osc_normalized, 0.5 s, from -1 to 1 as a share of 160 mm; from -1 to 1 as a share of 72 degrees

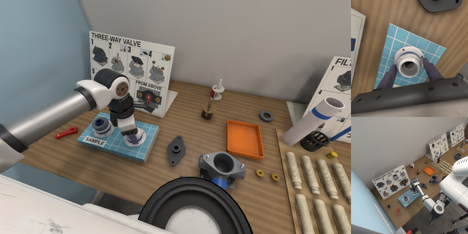R 472 253 888, 0 0 -100, -81 -58 0, 66. Base. Camera 243 22 1334, 60 18 -78, 28 -96 0

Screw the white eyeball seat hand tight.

[0.001, -0.001, -0.002, 0.000, -0.001, 0.252, -0.20, 0.000, 0.000, 0.000]
